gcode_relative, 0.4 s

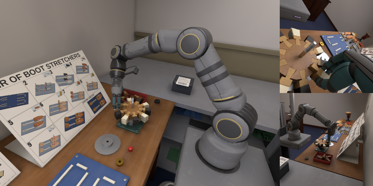R 477 -20 99, 2 1 -100, -32 95 0, 13, tips 13 26 104, 20 51 105, 5 52 105. Base. Camera 209 430 486, 30 -80 -53, -92 -38 6

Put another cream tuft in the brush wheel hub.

G91 G1 X0.0 Y0.0 Z-9.7 A0.0 B0.0 C0.0 S14.5
M100 (thumb) -1.9 -18.6 5.9
M100 (index) 1.4 8.6 2.7
M100 (middle) 0.8 9.6 3.8
